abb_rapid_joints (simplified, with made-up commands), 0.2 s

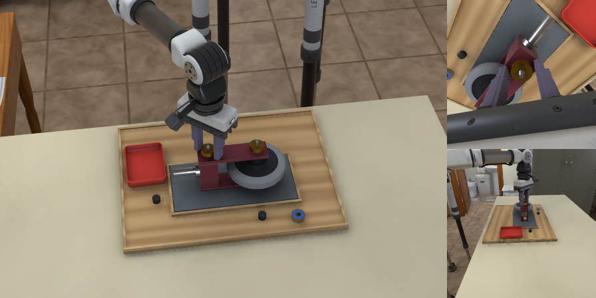R joints 48 103 -88 99 -77 90 71, 755 18 131, 0 0 -100, -35 -94 0, 37. Torso joints 603. Base. Camera 1763 281 1227, -67 -15 -73, -21 98 -1
MoveAbsJ [48.3,103.2,-88.1,98.7,-76.9,89.8,70.8], v10, fine, tool0;
g_MoveTo 36.9;
Set_torso [603.4];
Set_base [0.0,0.0,0.0];

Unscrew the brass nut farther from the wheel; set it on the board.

MoveAbsJ [48.2,105.5,-90.1,98.6,-74.9,87.8,99.2], v50, fine, tool0;
g_MoveTo 0.0;
Set_base [0.1,0.0,0.0];
